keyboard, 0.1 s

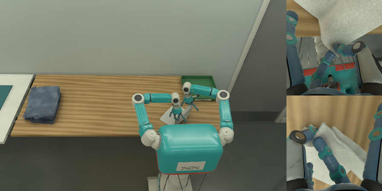R 464 1521 1374, 23 96 -18, -62 1 -78, 0, tips 0 -31 122, 84 0 118, 0 -31 103, -75 0 122. L 351 1513 1238, 22 96 -17, 62 0 78, 0, tips 0 8 119, 76 0 122, 0 -5 118, -75 0 122. Base. Camera 1643, 3 71 70, 100 -4 0

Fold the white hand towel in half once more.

R> a4 f4 w3 L> a4 f5 w3
